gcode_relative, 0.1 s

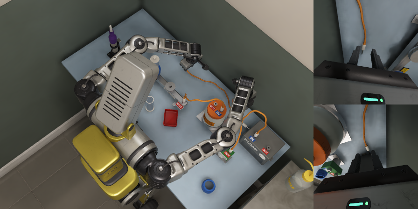R 605 -212 900, 0 -22 -98, 100 -6 1, 32. L 594 153 859, 9 16 -98, -99 6 -8, 32. Base. Camera -136 -416 2343, 28 31 -91, 75 -66 0

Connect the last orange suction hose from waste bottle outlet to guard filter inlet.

T1 G91 G1 X-0.2 Y-5.2 Z-14.9 A-0.3 B0.2 C0.3 S32.2
T2 G91 G1 X1.4 Y1.0 Z-3.9 A0.2 B0.1 C-0.4 S32.4
